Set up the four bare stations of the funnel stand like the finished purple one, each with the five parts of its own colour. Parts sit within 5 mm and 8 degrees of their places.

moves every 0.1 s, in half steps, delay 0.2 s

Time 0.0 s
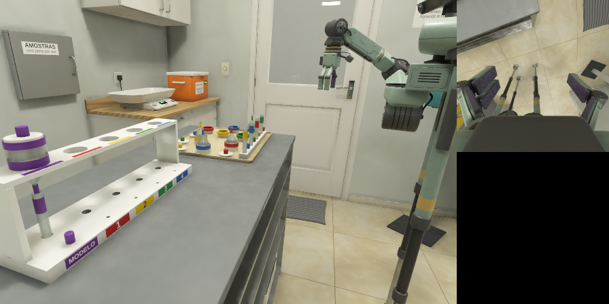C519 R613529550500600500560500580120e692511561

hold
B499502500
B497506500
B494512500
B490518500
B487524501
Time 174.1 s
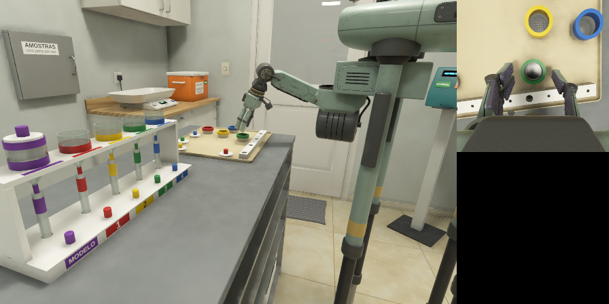C519 R521570542469594516545500589072e623548531

R500522500
hold
hold
R500500500500500498479
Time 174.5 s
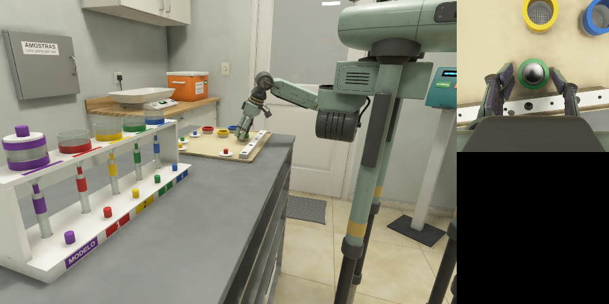C519 R521578543469594516545500589072e624553530

hold
hold
hold
hold
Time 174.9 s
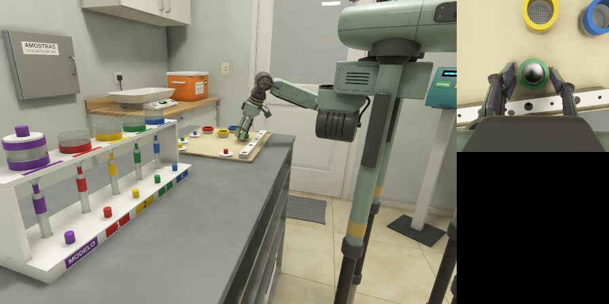C519 R521578543470594516545499589062e624552530

hold
R500496500500500500493
R496472496500498500504
R491448485500496500500
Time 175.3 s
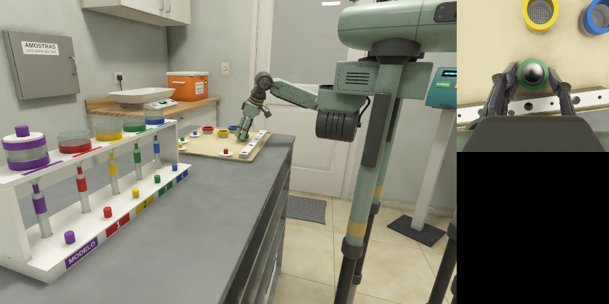C519 R521578543470594516545499589057e624552530

R477430464500492500500
R463424444500488502500
R452428431498486500500
R449432423498484500500
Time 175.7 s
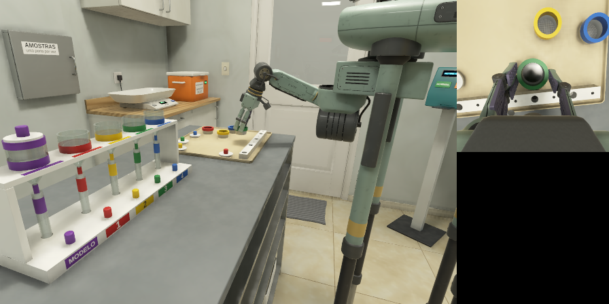C519 R517567538469594515541499591057e620546532

R446436418500484500500
R446440418500484502500
R446442418500484502500
R446446418500484500500
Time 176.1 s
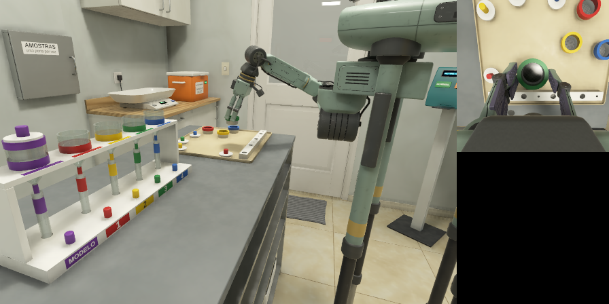C519 R507553521468594511531499595057e607535535

R444448416500484500500
R442448412498482502500
R444450412498482502500
R444452414500482502500
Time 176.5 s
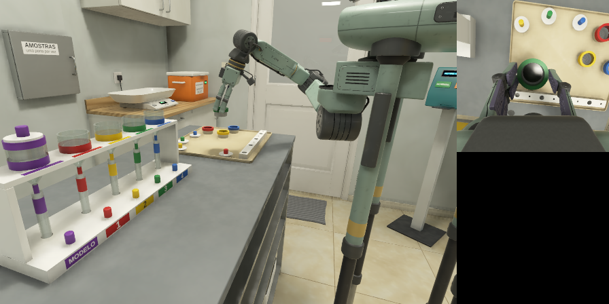C519 R495541504467594507520499598057e591523536

R442452412500482500500
R442454414500482500500
R440458412500482502500
R440460410500484502500
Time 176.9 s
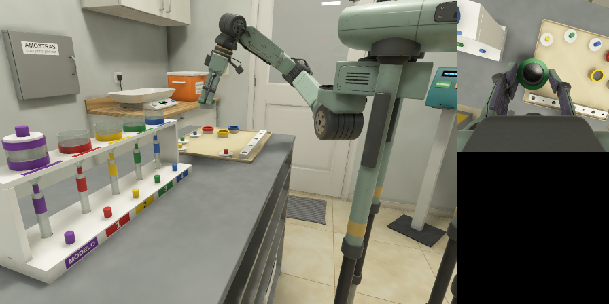C519 R483531485467594503507500600057e572513532

R440464408500484502500
R441464406500482502500
R440468408500482502500e411490445
R439472406498484502500e401504440
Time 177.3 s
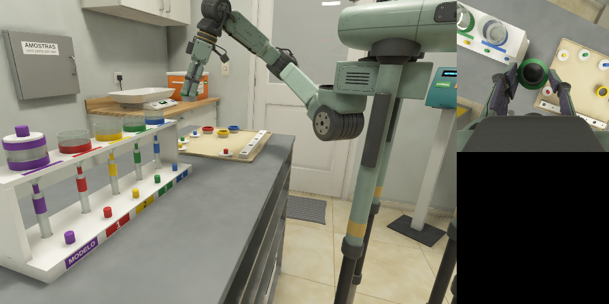C519 R470523466466594499495499600057e554504523

R438482408498484502500e412500435
R437484406500484502500
R437492404500484502500
R438500408500486502500e429506427
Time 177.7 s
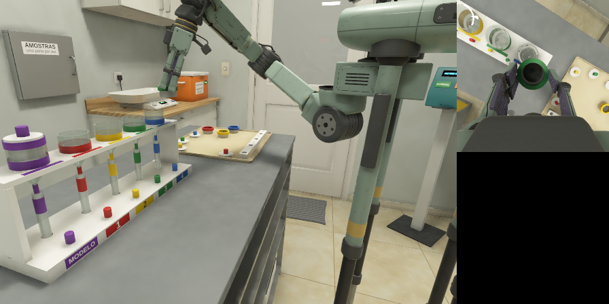C519 R457518447467594494482500598057e535502510

R442518414500486502500e426526431
R449532425500488502500e441530442
R465542446500492502500
R482542474500494502500
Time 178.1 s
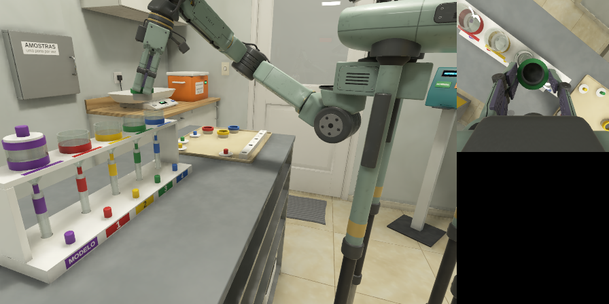C519 R445519428468594491472500596057e520503494

R495528493
hold
hold
hold
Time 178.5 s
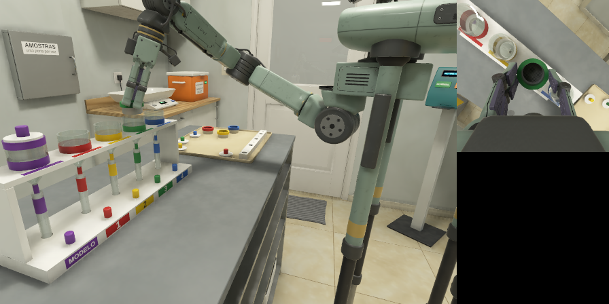C519 R441526422467594489468500595057e515508490

R500504502
R500508504500502498500
R500516502
R500524500
R500526500
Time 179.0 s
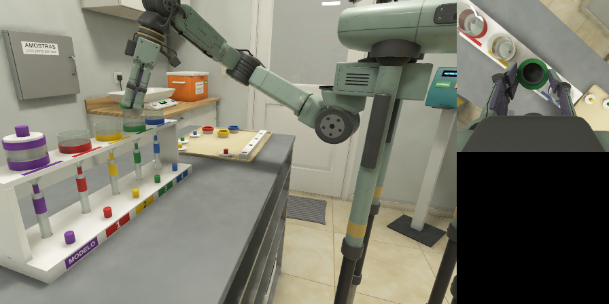C519 R441527423468594490469500595057e515508490

R500522500
R500514500
hold
hold
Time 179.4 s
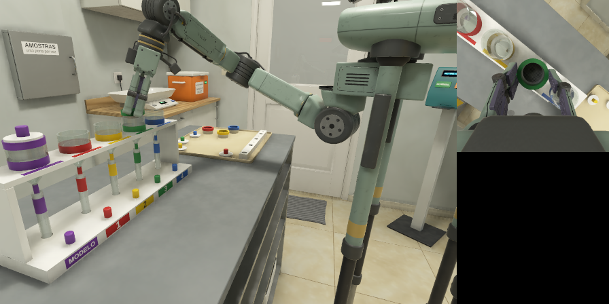C519 R441531423468594490469500595057e514510492

hold
R500500500500500500515
hold
hold
hold
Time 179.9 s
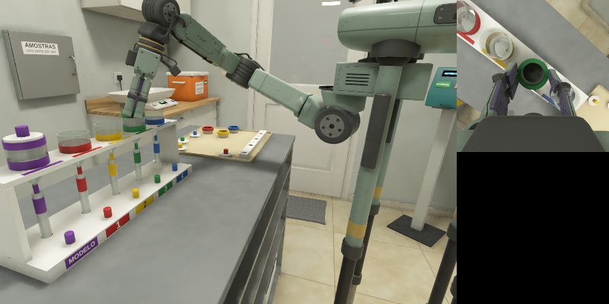C519 R441532423468594490469500595057e514511492

hold
hold
R502486502
R506462505
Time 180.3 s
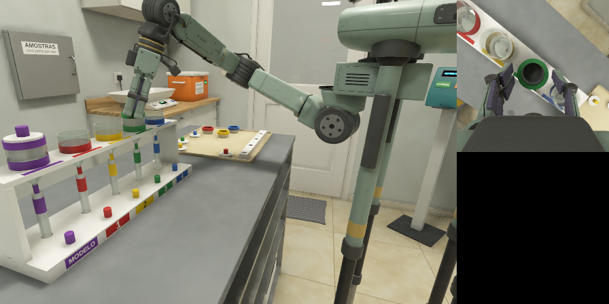C519 R441532423468594490469500595072e514511492

R516444520500504500500
R528444543500508500500
R535458572500512500500
R541476594500514500500
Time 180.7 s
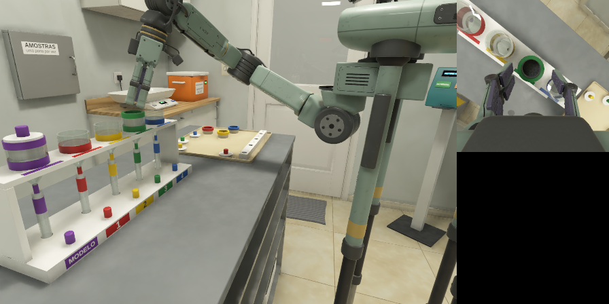C519 R443524425468594490471500596072e516507492

R544494603500514500500
R544506605500514498500
R544514605500516498500
R544518607500518498500
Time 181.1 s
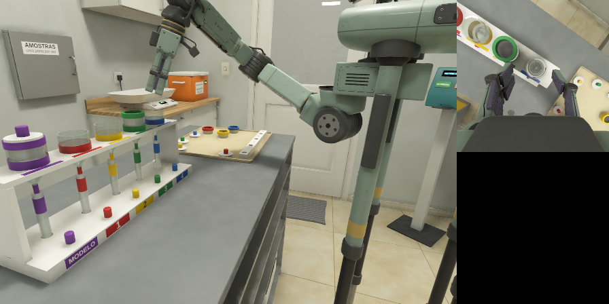C519 R452520445466594493480500598072e526506504

R544522607500518498500
R542524606500516500500e563534558
R540528604502516500500
R542530604500518498500
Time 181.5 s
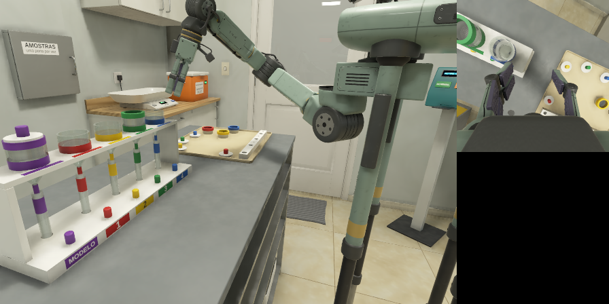C519 R462524467466594497493500600072e540510518

R542532604500518498500e589508541
R542532604500518498500e593504535
R542534602502518500500
R541536600500518500500
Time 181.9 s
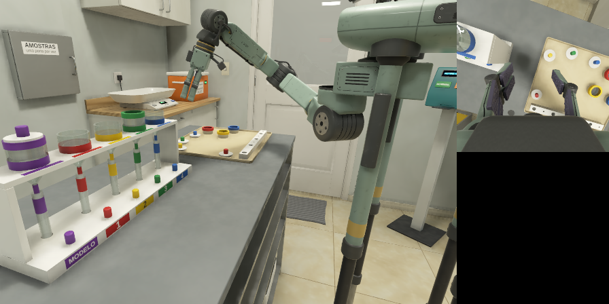C519 R470530489466594502505500600072e556516529

R540538602500518500500
R541538600500516498500
R541540600500516498500
R539540598502518500500
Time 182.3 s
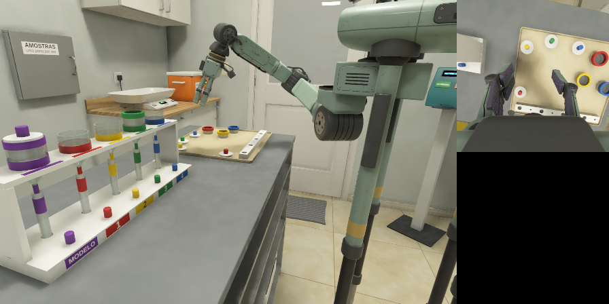C519 R479538510466594506518500598072e573522535

R539544598502518500500
R541548600500516500500
R539550596500516500500
R537554594502516500500
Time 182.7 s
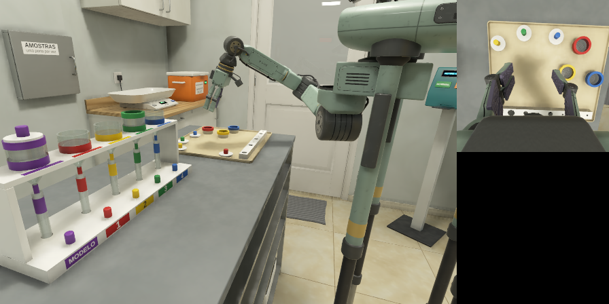C519 R488547531467594510530500595072e586529537

R536562588502516500500
R533570579500514500500
R524568561500512500500
R513556533502508498500
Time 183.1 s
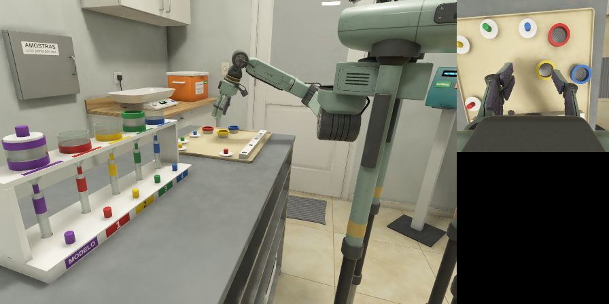C519 R495559550468594514540500592072e596537538

R505534513502504500500
R502514502500502500500
hold
hold
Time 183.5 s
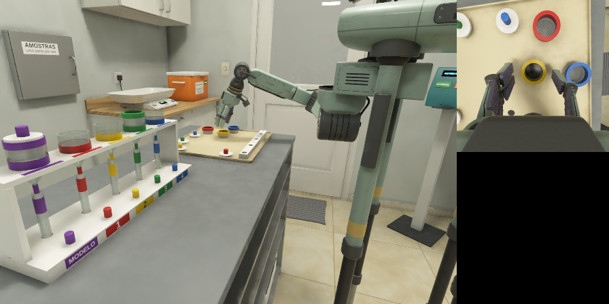C519 R498569557469594515545500589072e601544537

R500500500
R500512500
R500530502
R500544502500502500500e504530498
R500544500e504534498
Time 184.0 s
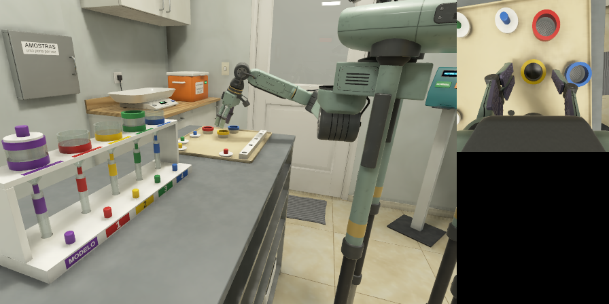C519 R498570557469594515545500589072e601544537

R500532500e504522498
R500516500
hold
hold
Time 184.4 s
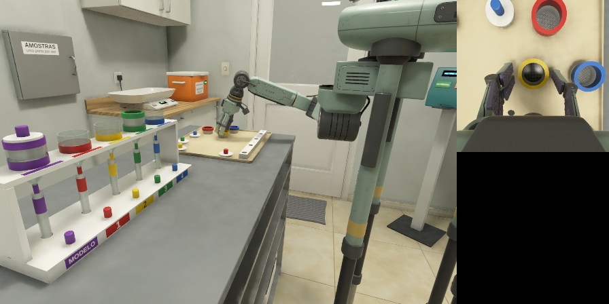C519 R498578557470594515546500589072e602550537

hold
R500500500500500500479
hold
hold
hold
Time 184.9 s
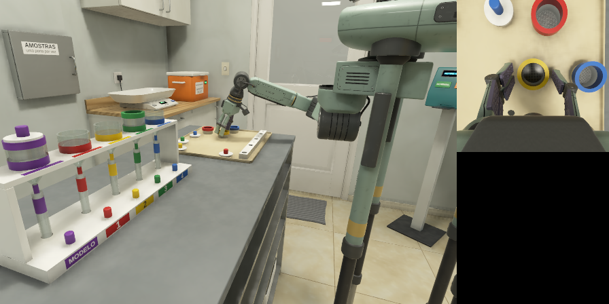C519 R498579557470594515546500589070e602550537

hold
hold
R500500500500500500493
hold
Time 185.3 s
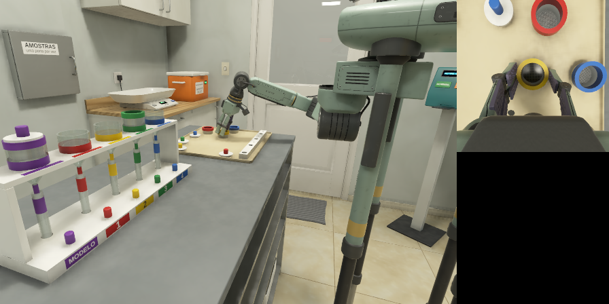C519 R498579557470594515546500589057e602550537

R500486498500498500500
R499458494500496500500
R492432481502494500500
R482418458500492500500
R472418437500488500500
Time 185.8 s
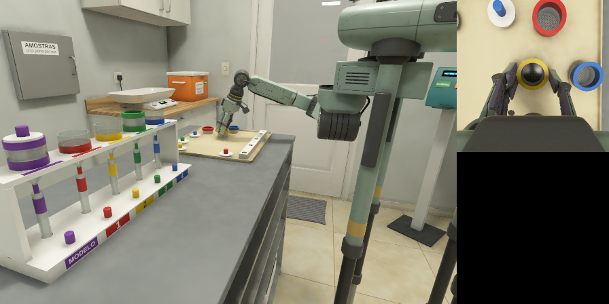C519 R498575557469594515544500590057e601548537

R469426423500488498500
R464434412500486500500
R462442410500486500500
R459446406500486500500e444464497
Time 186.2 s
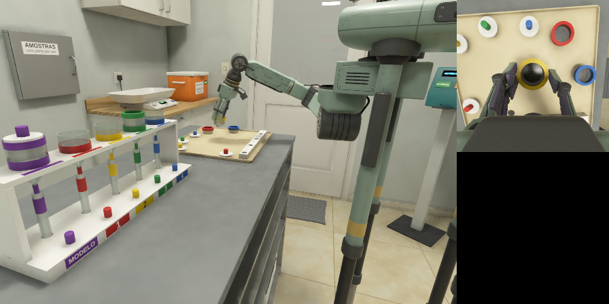C519 R493558545469594513538499593057e595537538

R459450404498486500500e438466494
R459454404498486500500e438468492
R459456400498486500500
R459458400500484500500
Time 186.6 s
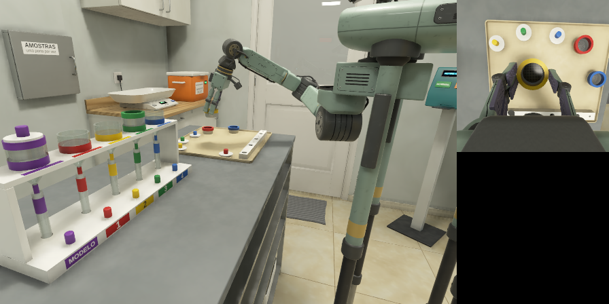C519 R485547525468594510528499596057e584529537

R459460402500484500500
R457462399500486502500
R457464399500486502500
R458466398498484502500
